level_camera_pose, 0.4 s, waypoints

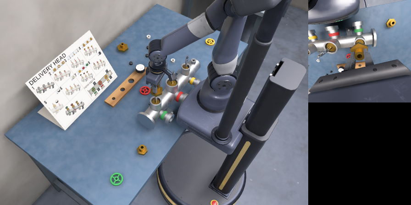R 28 985 788, 1 100 0, -45 0 -89, 26. Base. Camera 2026, 1 81 58, 100 -2 0
R507746447501600500455500411026 B500500500

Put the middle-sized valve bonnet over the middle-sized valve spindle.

R507747447501600500455500411000
